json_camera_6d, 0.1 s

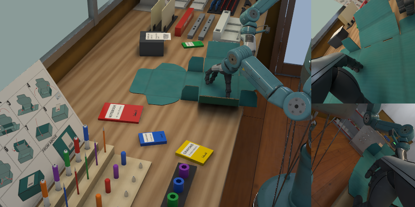R 398 -157 1808, -5 92 38, -17 37 -91, 29, tips 16 16 107, 16 78 107, 6 43 75. L 250 -62 1668, -3 82 57, 50 50 -70, 96, tips 15 10 123, 21 -106 124, 4 -107 125. Base. Camera 879, 1 -84 -55
{"right": {"position": [0.398, -0.157, 1.808], "rotation": [0.984, 0.107, -0.140, -0.170, 0.369, -0.914], "gripper": 0.029, "thumb": [0.016, 0.016, 0.107], "index": [0.016, 0.078, 0.107], "middle": [0.006, 0.043, 0.075]}, "left": {"position": [0.250, -0.062, 1.668], "rotation": [0.865, -0.264, 0.428, 0.502, 0.503, -0.704], "gripper": 0.096, "thumb": [0.015, 0.010, 0.123], "index": [0.021, -0.106, 0.124], "middle": [0.004, -0.107, 0.125]}, "base": [0.000, 0.000, 0.000]}

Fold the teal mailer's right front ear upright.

{"right": {"position": [0.395, -0.154, 1.810], "rotation": [0.984, 0.105, -0.142, -0.171, 0.369, -0.914], "gripper": 0.030, "thumb": [0.016, 0.016, 0.107], "index": [0.016, 0.077, 0.107], "middle": [0.006, 0.043, 0.075]}, "left": {"position": [0.252, -0.047, 1.675], "rotation": [0.865, -0.271, 0.423, 0.502, 0.486, -0.716], "gripper": 0.096, "thumb": [0.016, 0.007, 0.123], "index": [0.021, -0.107, 0.124], "middle": [0.003, -0.109, 0.125]}, "base": [0.000, 0.000, 0.001]}
